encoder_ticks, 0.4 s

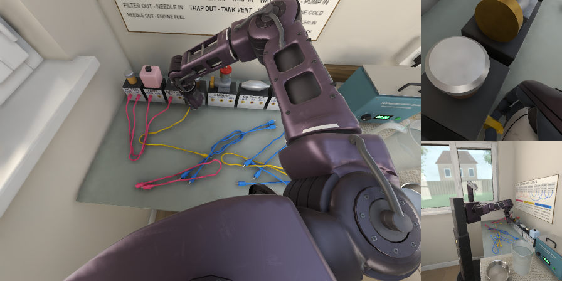R joints 99 20 -127 85 -89 63 10, 557 -85 30, 45 35 -82, -39 -75 -53, 0, tips 13 31 89, 15 50 92, 5 37 53, -9 37 47, -19 35 43. Torso joints 639. Base. Head -19 62. Camera 110 -22 521, 44 -16 -88, -33 -94 0
3172,2272,607,3017,1030,2768,2167,0,13,31,89,15,50,92,5,37,53,-9,37,47,-19,35,43,639,0,0,2048,1827,2754

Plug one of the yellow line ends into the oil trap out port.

3174,2242,586,3068,888,2799,2397,0,19,52,76,20,29,77,5,37,53,-9,37,46,-19,35,43,639,0,0,2048,1829,2754
